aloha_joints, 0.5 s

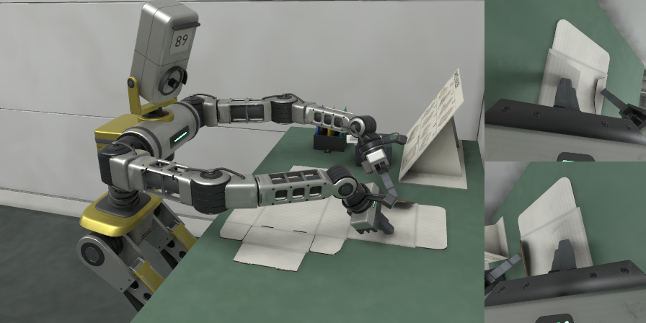R joints 90 19 -90 49 -82 48 -144, 702 -79 23, 51 43 -75, -1 -86 -50, 0. L joints 91 19 -90 48 -79 51 -147, 701 88 37, 49 -43 -75, 0 -87 49, 0. Torso joints 231. Base. Camera 750 -1189 661, -33 86 -39, 94 34 -4
[1.589, 0.335, -1.574, 0.844, -1.384, 0.887, -2.558, 0.00, 1.562, 0.325, -1.575, 0.860, -1.426, 0.844, -2.507, 0.00, 0.231, 0.000, 0.000, 0.000]

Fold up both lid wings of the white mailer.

[1.583, 0.337, -1.576, 0.856, -1.389, 0.877, -2.545, 0.00, 1.576, 0.339, -1.565, 0.862, -1.414, 0.869, -2.525, 0.00, 0.231, 0.000, 0.000, 0.000]
